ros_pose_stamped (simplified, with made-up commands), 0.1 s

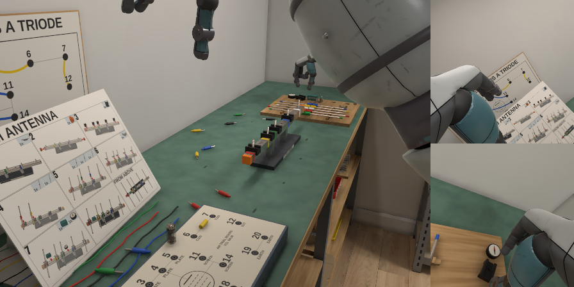R 735 -740 88, 2 -1 -100, 91 -41 3, 27, tips 22 25 153, 22 91 155, 9 54 93. L 625 547 452, 42 -7 -91, -89 16 -42, 119, tips 21 14 152, 30 -130 154, 6 -130 154. Base. Camera 286 1056 498, 42 -83 -37, -89 -46 0
right_pose: {position: {x: 0.7353, y: -0.7402, z: 0.0875}, orientation: {x: 0.840, y: 0.543, z: 0.008, w: 0.010}}
right_gripper: {position: 0.0273}
right_thumb: {thumb_x: 0.0215, thumb_y: 0.0248, thumb_z: 0.1532}
right_index: {index_x: 0.0218, index_y: 0.0908, index_z: 0.1546}
right_middle: {middle_x: 0.0087, middle_y: 0.0542, middle_z: 0.0926}
left_pose: {position: {x: 0.6255, y: 0.5471, z: 0.4523}, orientation: {x: -0.629, y: 0.747, z: -0.164, w: 0.140}}
left_gripper: {position: 0.1190}
left_thumb: {thumb_x: 0.0214, thumb_y: 0.0136, thumb_z: 0.1519}
left_index: {index_x: 0.0299, index_y: -0.1296, index_z: 0.1536}
left_middle: {middle_x: 0.0058, middle_y: -0.1301, middle_z: 0.1545}
base: {forward: 0.0000, left: 0.0000, turn_left: 0.000}

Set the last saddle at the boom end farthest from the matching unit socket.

right_pose: {position: {x: 0.7368, y: -0.7460, z: 0.0838}, orientation: {x: 0.840, y: 0.542, z: 0.008, w: 0.014}}
right_gripper: {position: 0.0270}
right_thumb: {thumb_x: 0.0214, thumb_y: 0.0249, thumb_z: 0.1532}
right_index: {index_x: 0.0219, index_y: 0.0914, index_z: 0.1546}
right_middle: {middle_x: 0.0085, middle_y: 0.0545, middle_z: 0.0927}
left_pose: {position: {x: 0.6252, y: 0.5476, z: 0.4522}, orientation: {x: -0.629, y: 0.747, z: -0.165, w: 0.140}}
left_thumb: {thumb_x: 0.0214, thumb_y: 0.0135, thumb_z: 0.1519}
